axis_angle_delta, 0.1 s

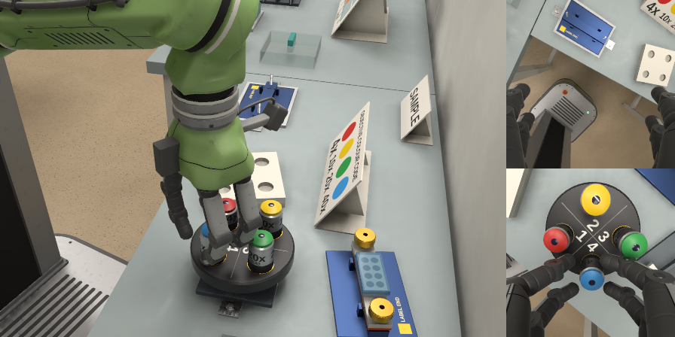R 587 -122 84, 0 0 -100, 91 -41 0, 26, tips 19 -24 147, 18 18 146, -18 22 147, -18 -22 147. L 325 199 222, 22 0 -98, 69 -71 15, 126, tips 18 74 147, 18 -74 147, -18 -74 147, -18 74 147. Camera 827 -467 481, -39 70 -60, 87 49 2

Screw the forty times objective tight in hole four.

right position: 0.1 0.0 0.0; rotation: -0.35 -0.43 0.83 0.1; gripper: 3.7; thumb: 0.0 -0.1 0.0; index: 0.0 1.1 0.1; middle: 0.0 0.3 0.0; ring: 0.0 -0.3 0.0
left position: 0.0 0.0 0.0
